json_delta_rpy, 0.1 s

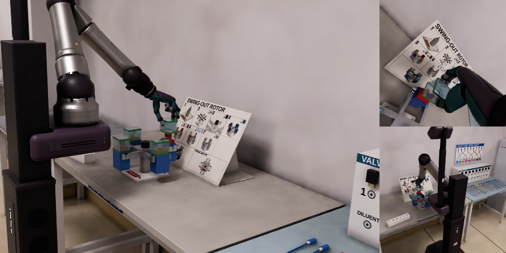R 478 102 207, 16 -22 -96, 99 2 16, 37, tips 14 21 124, 24 73 125, 6 73 125, -10 43 56, -22 42 51. Base. Camera -446 -1329 589, 57 79 -23, 82 -58 3

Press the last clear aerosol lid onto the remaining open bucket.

{"arm": {"position": {"x": 0.3, "y": 0.0, "z": -10.2}, "grip": 0.24}}
